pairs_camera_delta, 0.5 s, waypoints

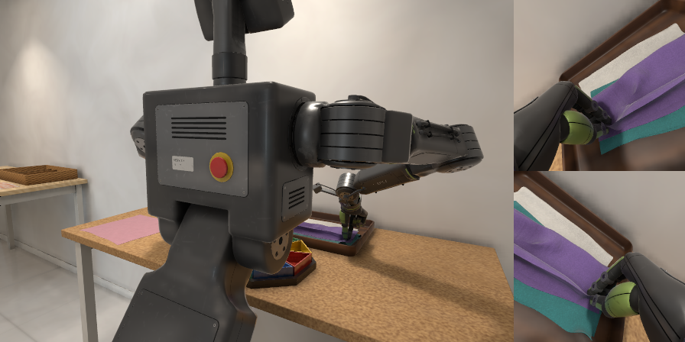R 300 214 1023, -3 97 23, 51 -18 84, 0, tips 15 40 125, 24 48 125, 7 50 126, -10 43 56, -22 42 51. L 125 198 1127, 9 99 14, -53 17 -83, 0, tips 14 -40 125, 25 -49 125, 6 -50 127, -10 -43 56, -22 -42 51. Base. Camera 386, 1 -99 -14

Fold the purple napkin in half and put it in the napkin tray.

R: position x=+3 y=+0 z=+6 grip=+7 thumb thumb_x=+0 thumb_y=-6 thumb_z=+0 index index_x=+0 index_y=+13 index_z=+1 middle middle_x=+0 middle_y=+10 middle_z=-1 ring ring_x=+0 ring_y=-2 ring_z=+8 little little_x=+0 little_y=-2 little_z=+7 | L: position x=+4 y=+0 z=+5 grip=+6 thumb thumb_x=+1 thumb_y=+6 thumb_z=-1 index index_x=-1 index_y=-11 index_z=+0 middle middle_x=+0 middle_y=-10 middle_z=-2 ring ring_x=+0 ring_y=+3 ring_z=+8 little little_x=+1 little_y=+2 little_z=+6 | base forward=+0 left=+0 turn_left=+0.0
